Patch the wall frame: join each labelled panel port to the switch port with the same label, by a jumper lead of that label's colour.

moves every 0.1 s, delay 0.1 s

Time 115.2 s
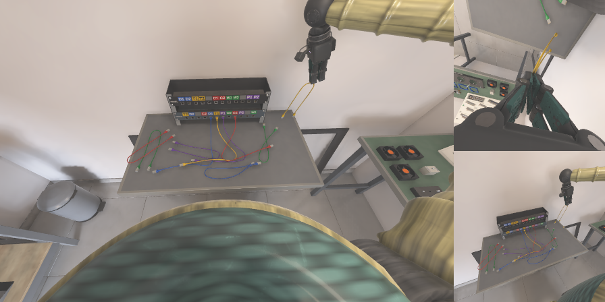C554 R588587405539592503493500600003e649526316 E497554

hold
hold
hold
hold
hold
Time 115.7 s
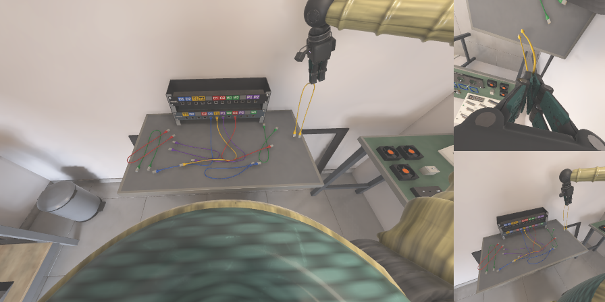C554 R588587405539592503493500600003e649526316 E497554

hold
hold
hold
hold
hold
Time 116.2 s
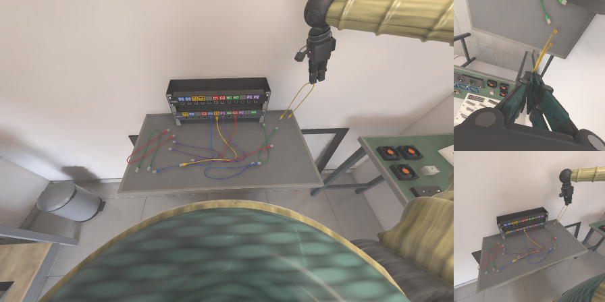C554 R588587405539592503493500600003e649526316 E497554

hold
hold
hold
hold
hold
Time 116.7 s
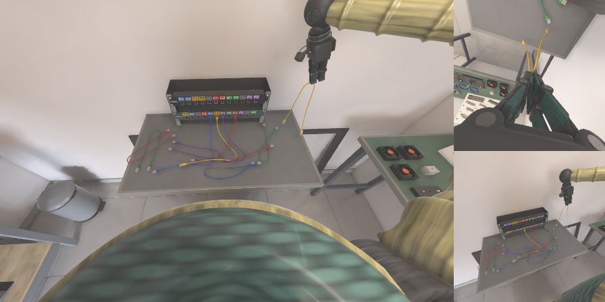C554 R588587405539592503493500600003e649526316 E497554

hold
hold
hold
hold
hold
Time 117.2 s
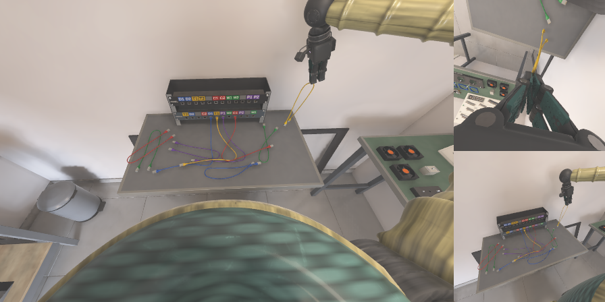C554 R588587405539592503493500600003e649526316 E497554

hold
hold
hold
hold
hold
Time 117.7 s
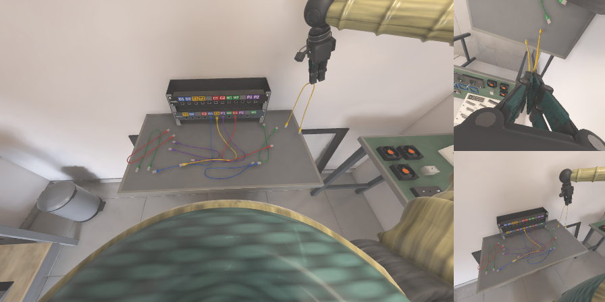C554 R588587405539592503493500600003e649526316 E497554

hold
hold
hold
hold
hold
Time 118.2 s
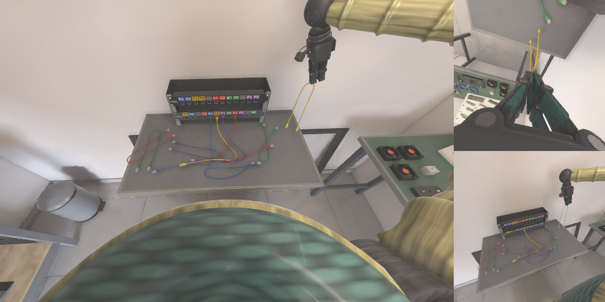C554 R588587405539592503493500600003e649526316 E497554

hold
hold
hold
hold
hold
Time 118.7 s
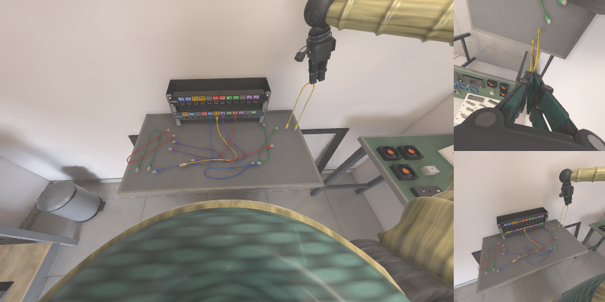C554 R588587405539592503493500600003e649526316 E497554

hold
hold
hold
hold
hold
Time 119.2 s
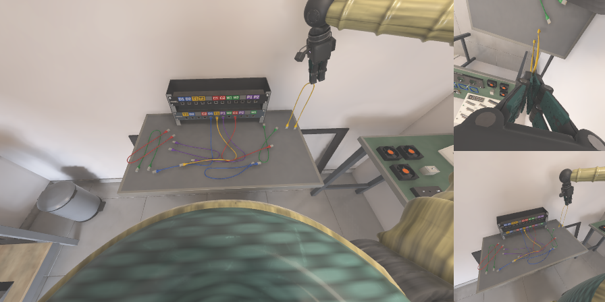C554 R588587405539592503493500600003e649526316 E497554

hold
hold
hold
R500505489
R500512478
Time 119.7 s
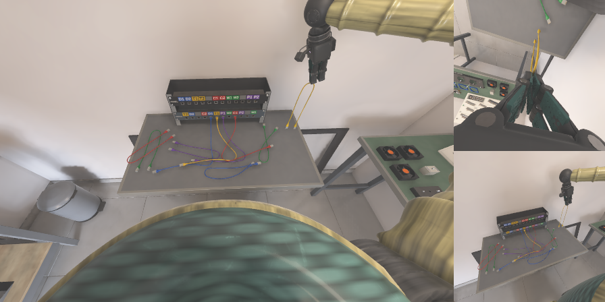C554 R588587405539592503493500600003e650526315 E497554

R500519468e516511485
R500524464e517515485
R500529465e517516485
R501531467e515515486
R501533468e513516488
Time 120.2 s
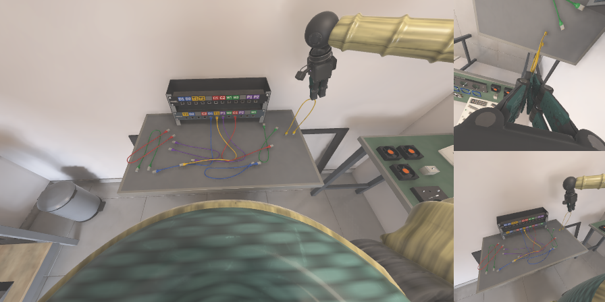C554 R588597389539592504493499600003e657532309 E497554

R500534469e513515488
R500535470e511516490
R501535472e511517490
R502536472e511519490
R502536473e509517491
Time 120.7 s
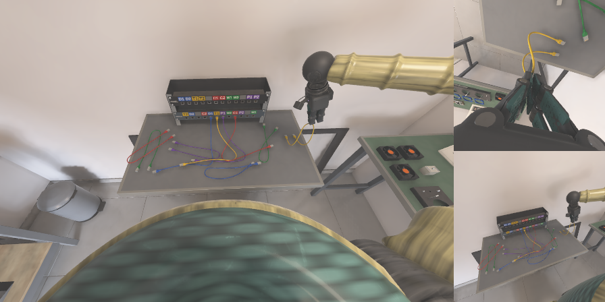C554 R590618371539592503493499600003e665543302 E497554

R502536474e509517491
R501537474e507516493
R501537473e508517492
R501537473e507517493
R501537474e507517493
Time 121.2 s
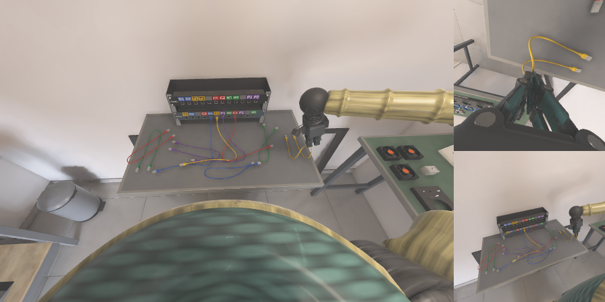C554 R591638357539592503493500600003e670552297 E497554

R502536474e505516494
R501534474e505515494
R501531476e504514495
R501526479e504512495
R501520484e503509496
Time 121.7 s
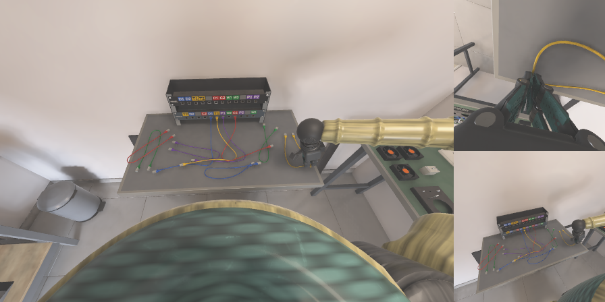C554 R592655345539592503493500600003e672558295 E497554

R500510491
R500503497
hold
hold
hold
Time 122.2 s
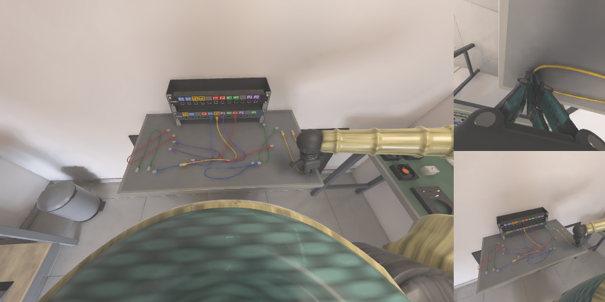C554 R593661340539592503493500600003e673561294 E497554

hold
R499499499500500500523
hold
hold
R500500500
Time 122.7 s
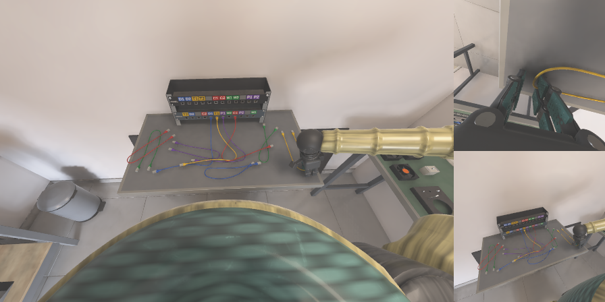C554 R593661340538592503493500600026e673561294 E497554

R499497500500500500474
R498487501500501500500
R491478503500502500506
R474477507500505500500
R456482512500508499500e469481553
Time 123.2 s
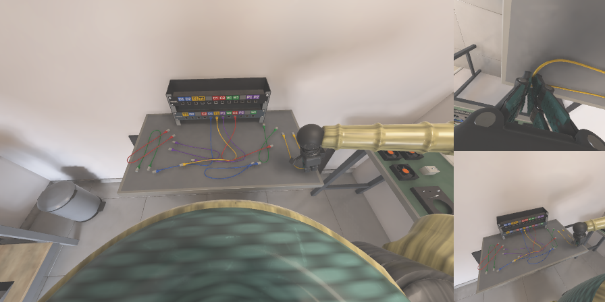C554 R588653342538592502497499600023e669556299 E497554

R445489517499510499500e459481565
R441494518499511500500e453484565
R441495517500511500500e449487561
R443496515500511501500e451492552
R451501514500510501500e456497542
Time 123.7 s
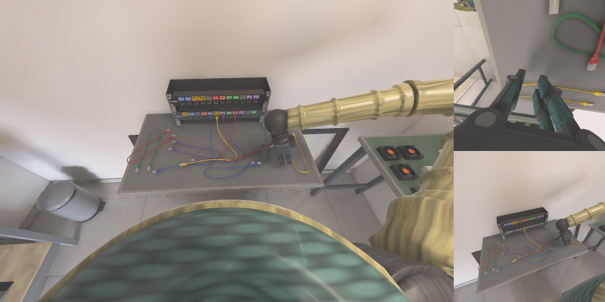C554 R561649349539592495514500599026e649549326 E497554

R462506511500508501500e466502531
R477511507500505501500e479506519
R489513504501503501500e490508510
R496513501
R499510500500501500500
